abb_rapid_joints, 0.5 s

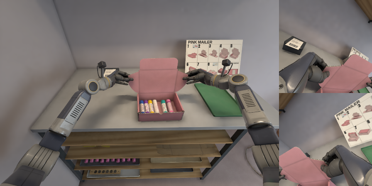R joints 43 67 -47 48 105 -57 14, 710 -271 1018, 19 92 -34, 98 -20 0, 0, tips 17 37 124, 24 50 125, 4 48 125, -12 47 122, -28 49 109. L joints 23 58 -46 68 67 -39 52, 709 29 1018, 20 -92 -33, -98 -21 0, 0, tips 15 -40 124, 20 -53 125, 3 -51 125, -13 -51 121, -28 -49 109. Torso joints 511. Base. Head -1 38. Camera 121 -3 1384, 78 -2 -62, -3 -100 0
T_ROB_R: MoveAbsJ [43.4,66.9,-46.6,47.8,104.8,-56.5,14.0], vmax, fine, tool0;
T_ROB_R: g_MoveTo 0.0;
T_ROB_R: Set_thumb [16.6,36.5,123.7];
T_ROB_R: Set_index [23.9,49.6,124.8];
T_ROB_R: Set_middle [3.7,48.2,124.6];
T_ROB_R: Set_ring [-12.2,46.9,121.9];
T_ROB_R: Set_little [-27.9,48.9,109.4];
T_ROB_L: MoveAbsJ [23.0,57.5,-46.3,68.0,66.6,-38.7,52.3], vmax, fine, tool0;
T_ROB_L: g_MoveTo 0.0;
T_ROB_L: Set_thumb [15.1,-39.7,123.8];
T_ROB_L: Set_index [19.9,-52.7,124.5];
T_ROB_L: Set_middle [3.4,-51.4,125.5];
T_ROB_L: Set_ring [-12.8,-51.4,121.1];
T_ROB_L: Set_little [-27.6,-49.4,109.1];
Set_torso [511.4];
Set_base [0.0,0.0,0.0];
Set_head [-1.5,38.5];

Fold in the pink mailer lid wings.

T_ROB_R: MoveAbsJ [48.7,63.0,-51.3,61.0,96.0,-47.0,27.8], vmax, fine, tool0;
T_ROB_R: Set_thumb [17.6,59.5,113.7];
T_ROB_R: Set_index [19.9,35.6,118.8];
T_ROB_R: Set_middle [4.4,42.6,121.6];
T_ROB_R: Set_ring [-11.6,43.9,120.4];
T_ROB_R: Set_little [-27.9,48.8,109.4];
T_ROB_L: MoveAbsJ [23.0,53.7,-47.1,76.4,45.2,-38.6,72.9], vmax, fine, tool0;
T_ROB_L: g_MoveTo 0.3;
T_ROB_L: Set_thumb [18.1,-62.9,113.7];
T_ROB_L: Set_index [19.7,-42.5,120.1];
T_ROB_L: Set_middle [4.7,-42.8,121.1];
T_ROB_L: Set_ring [-12.2,-48.1,119.5];
T_ROB_L: Set_little [-27.5,-49.8,109.1];
